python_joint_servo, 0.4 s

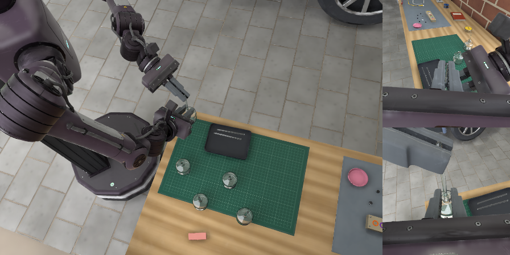R joints -3 136 -63 132 40 17 -94, 385 -361 141, 69 47 -56, 56 -83 0, 15. L joints 67 -6 -79 96 -27 -39 -101, 384 -357 226, 34 -86 -38, -93 -37 0, 4. Torso joints 721. Camera 258 -793 971, 12 41 -91, 89 -45 -9
right.servo_j([-0.047, 2.374, -1.100, 2.300, 0.705, 0.293, -1.645])
right.gripper.move(0.015)
left.servo_j([1.162, -0.109, -1.379, 1.667, -0.475, -0.676, -1.767])
left.gripper.move(0.004)
torso.move(0.721)

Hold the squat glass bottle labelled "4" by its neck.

right.gripper.move(0.000)
left.servo_j([1.158, -0.105, -1.394, 1.664, -0.454, -0.672, -1.777])
left.gripper.move(0.000)
